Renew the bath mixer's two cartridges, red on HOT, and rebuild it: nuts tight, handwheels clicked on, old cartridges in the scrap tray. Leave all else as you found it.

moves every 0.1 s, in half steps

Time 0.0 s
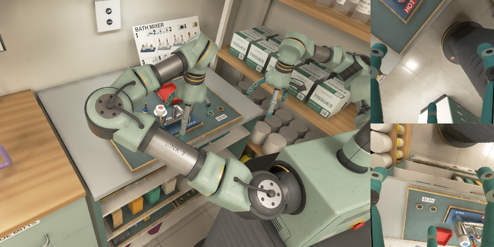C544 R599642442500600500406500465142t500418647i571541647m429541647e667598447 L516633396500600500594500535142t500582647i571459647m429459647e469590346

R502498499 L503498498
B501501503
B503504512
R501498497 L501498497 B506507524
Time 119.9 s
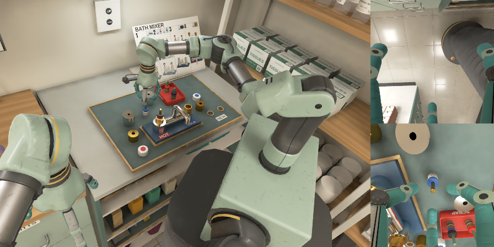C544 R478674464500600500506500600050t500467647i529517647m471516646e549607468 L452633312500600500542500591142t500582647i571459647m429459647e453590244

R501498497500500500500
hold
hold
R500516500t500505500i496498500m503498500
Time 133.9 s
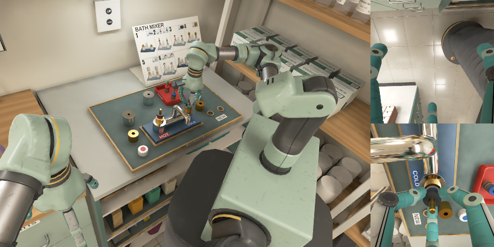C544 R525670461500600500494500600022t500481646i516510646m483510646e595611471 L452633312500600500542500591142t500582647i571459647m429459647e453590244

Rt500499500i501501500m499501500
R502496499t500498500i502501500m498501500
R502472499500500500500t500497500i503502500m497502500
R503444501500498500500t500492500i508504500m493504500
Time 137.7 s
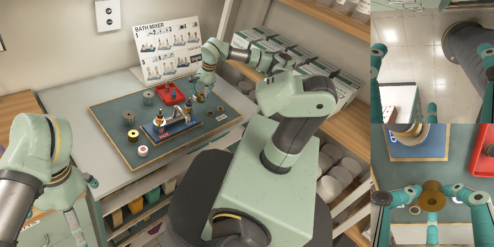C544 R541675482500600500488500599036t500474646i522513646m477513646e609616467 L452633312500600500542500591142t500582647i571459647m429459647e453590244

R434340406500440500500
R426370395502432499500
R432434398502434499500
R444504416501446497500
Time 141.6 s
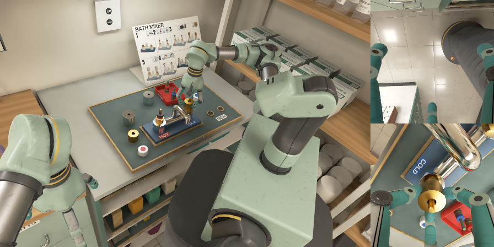C544 R525669461500600500423500564036t500474646i519516646m475509645e595611471 L452633312500600500542500591142t500582647i571459647m429459647e453590244

R502500499500610500500
R502500499500644500500i486484491m522494491e496500500
R501500497500658500500
R501500497500664500500
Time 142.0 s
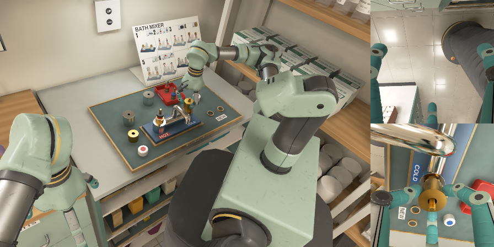C544 R525669461500600500463500593036t500473646i523513646m478512645e595611471 L452633312500600500542500591142t500582647i571459647m429459647e453590244

R499500498500664500500i481487491m518491492
R499500498500666500500
R499500498500666500500
R500500500500666500500
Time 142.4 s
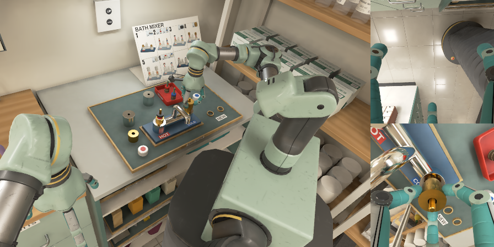C544 R525669461500600500553500585036t500473646i523512646m479513646e595612471 L452633312500600500542500591142t500582647i571459647m429459647e453590244

R500500500500666500500
R500500500500666500500e493500499
R501500502500666500500
R501500502500666500500
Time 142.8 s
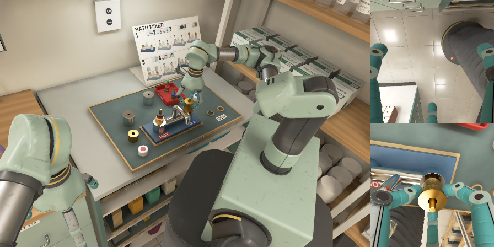C544 R525669461500600500599500517036t500474646i523512646m479513646e595613471 L452633312500600500542500591142t500582647i571459647m429459647e453590244

R501500502500666500500
R501500502500666500500m517489492
R503500501500666500500
R503500501500666500500
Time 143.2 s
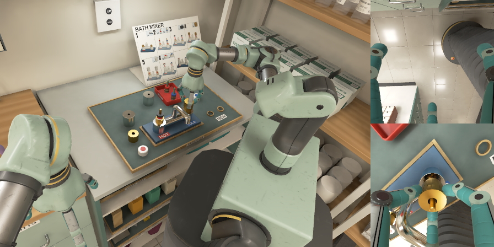C544 R525669461500600500578500438036t500474646i523513646m478513646e595614471 L452633312500600500542500591142t500582647i571459647m429459647e453590244

R503500501500666500500
R503500501500666500500
R504498500500666500500e495502498
R504498500500666500500
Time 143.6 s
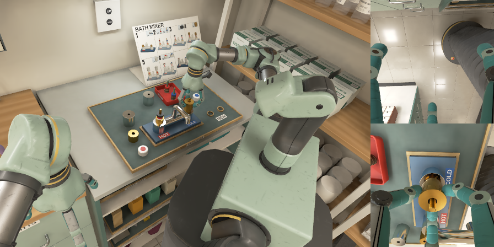C544 R525669461500600500516500401036t500474646i523513646m478513646e595615471 L452633312500600500542500591142t500582647i571459647m429459647e453590244

R504498500500666500500
R503500498500668500500
R503498498500668500500
R503498498500666500500
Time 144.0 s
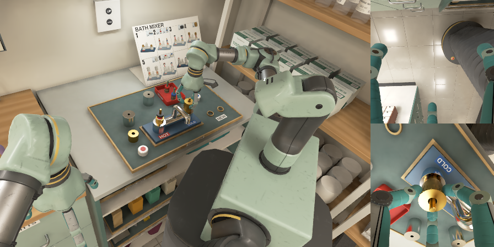C544 R525670461500600500429500430036t500474646i523513646m478513646e595615471 L452633312500600500542500591142t500582647i571459647m429459647e453590244

R503498498500666500500e493502499
R503498496500658500500
R503498496500618500500
R503498496500572500500
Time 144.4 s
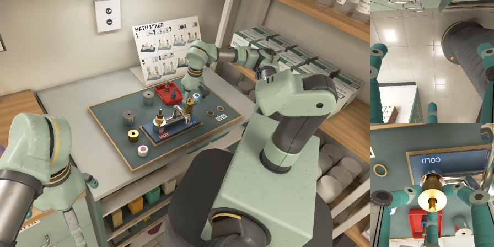C544 R525670461500600500400500503036t500473646i523513646m478513646e595616471 L452633312500600500542500591142t500582647i571459647m429459647e453589244

hold
hold
hold
hold
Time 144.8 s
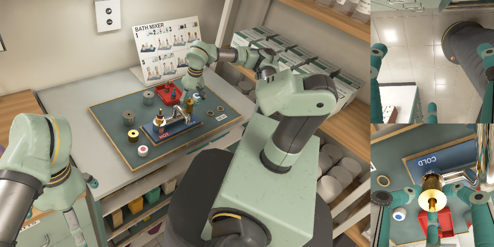C544 R525670461500600500401500517036t500473646i523513646m478513646e595616471 L452633312500600500542500591142t500582647i571459647m429459647e453589244

R503498496500498500500t500512495i485490493m513492494
Rt500504498i495497498m505497498
Rt500499500i501500500m499500500
R503498496500490500500t500498500i502501500m498501500
R503498496500454500500t500497500i503501500m498501500
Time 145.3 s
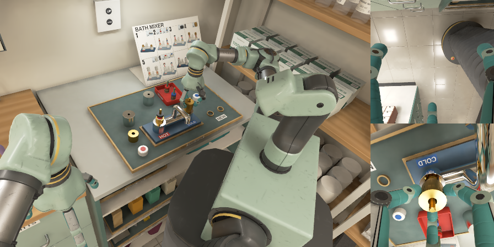C544 R525670461500600500401500516040t500472646i525514646m476514646e595616471 L452633312500600500542500591142t500582647i571459647m429459647e453589244

R501498497500410500500t500497500i503501500m498501500
R501498497500372500500t500498500m498501500
R499498498500352500500
R501498497500344500500
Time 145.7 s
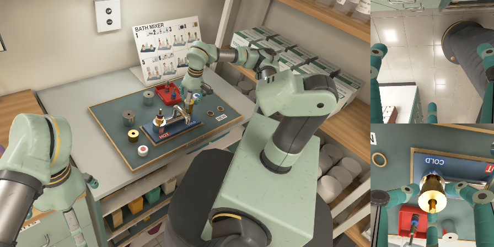C544 R525670461500600500403500474045t500469646i527515646m474515646e595616471 L452633312500600500542500591142t500582647i571459647m429459647e453589244

R502496499500342500500t500499500i501501500m498501500
R502496499500340500500e496490500 Le499502503
R502496499500340500500t500498500
R501496497501340502500t500499501
